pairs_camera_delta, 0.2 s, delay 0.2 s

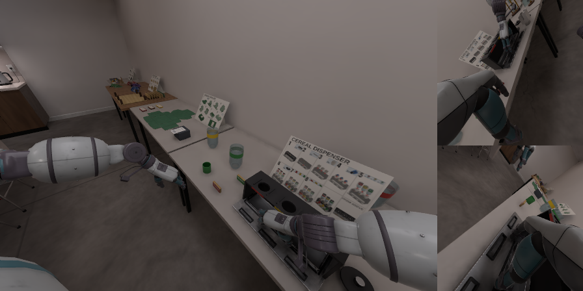R 237 362 619, 23 70 68, -68 -38 62, 103, tips 24 -3 153, 30 120 154, 7 121 155. L -229 202 726, 1 68 73, -100 -5 7, 59, tips 21 -3 153, 21 -112 154, 9 -54 93. Base. Camera 683, 0 -83 -56

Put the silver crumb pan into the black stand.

R: position x=-10 y=-2 z=-10 rotation rx=+0.2 ry=+0.2 rz=+0.0 grip=+2 thumb thumb_x=-7 thumb_y=-2 thumb_z=-1 index index_x=+0 index_y=+0 index_z=+0 middle middle_x=-3 middle_y=-1 middle_z=-1 | L: position x=+1 y=+0 z=+1 rotation rx=+0.0 ry=+0.0 rz=+0.0 grip=-1 thumb thumb_x=+0 thumb_y=+0 thumb_z=+0 index index_x=+0 index_y=+0 index_z=+0 middle middle_x=+0 middle_y=+0 middle_z=+0 | base forward=+0 left=+0 turn_left=+0.0
